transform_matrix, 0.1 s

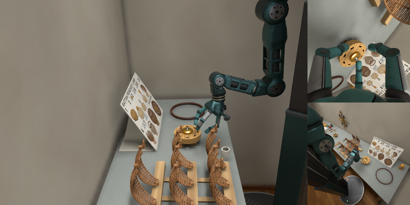R 274 230 116, 37 48 -80, 64 48 59, 56, tips 0 -37 152, 31 18 152, -31 18 152. Base. Camera -406 1245 855, 62 -65 -44, -74 -67 -7
matrix: -0.668 0.645 0.372 0.274 0.733 0.484 0.478 0.230 0.129 0.592 -0.796 0.116; gripper: 0.056; thumb: 0.000 -0.037 0.152; index: 0.031 0.018 0.152; middle: -0.031 0.018 0.152
base: 0.000 0.000 0.000

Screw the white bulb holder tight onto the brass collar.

matrix: -0.909 0.313 0.276 0.254 0.416 0.734 0.537 0.231 -0.035 0.603 -0.797 0.115; gripper: 0.059; thumb: 0.000 -0.038 0.153; index: 0.033 0.019 0.152; middle: -0.033 0.019 0.152
